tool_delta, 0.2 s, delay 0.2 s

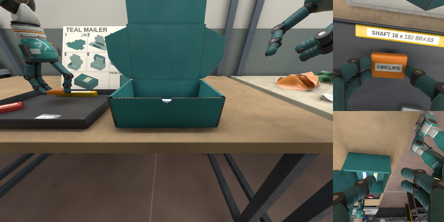R 243 -6 253, -56 82 -13, 22 0 -98, 40, tips 0 -29 146, 12 28 146, -12 28 147. L -381 115 376, -1 100 1, 100 1 7, 49, tips 0 33 144, 12 -33 146, -12 -33 146. Base. Head 0 28. Camera 965, 0 47 88, 100 0 0

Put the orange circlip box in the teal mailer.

R500500500500500500501t500499500i500500500m500501500 L501500448500500500485t500473492i500522495m500523494 B500500500
